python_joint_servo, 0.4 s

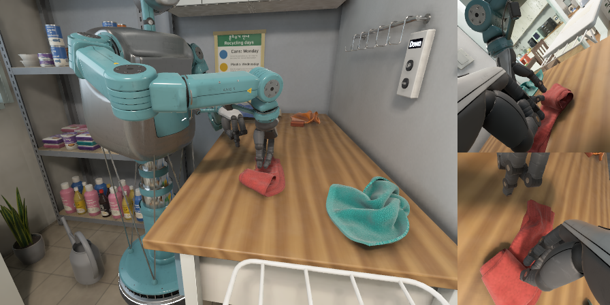R joints 81 28 -77 80 87 -76 -39, 524 -116 900, -1 -29 -96, 3 96 -29, 6, tips 15 37 124, 21 58 125, 4 57 125. L joints 27 12 -53 127 -4 -72 29, 423 -50 925, 35 -24 -91, -75 50 -42, 0, tips 21 -44 80, 17 -47 124, 6 -43 75. Torso joints 293. Base. Camera 707 -697 1163, -41 84 -36, 90 43 -2
right.servo_j([1.408, 0.485, -1.344, 1.401, 1.510, -1.329, -0.683])
right.gripper.move(0.006)
right.move_thumb(0.015, 0.037, 0.124)
right.move_index(0.021, 0.058, 0.125)
right.move_middle(0.004, 0.057, 0.125)
left.servo_j([0.470, 0.202, -0.933, 2.217, -0.070, -1.255, 0.504])
left.gripper.move(0.000)
left.move_thumb(0.021, -0.044, 0.080)
left.move_index(0.017, -0.047, 0.124)
left.move_middle(0.006, -0.043, 0.075)
torso.move(0.293)
base.move(0.000, 0.000, 0.000)

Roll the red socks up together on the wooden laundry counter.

right.servo_j([1.374, 0.553, -1.301, 1.444, 1.541, -1.281, -0.695])
right.gripper.move(0.022)
right.move_thumb(0.015, 0.026, 0.124)
right.move_index(0.021, 0.068, 0.125)
right.move_middle(0.004, 0.068, 0.125)
left.move_thumb(0.021, -0.045, 0.080)
left.move_index(0.016, -0.048, 0.125)
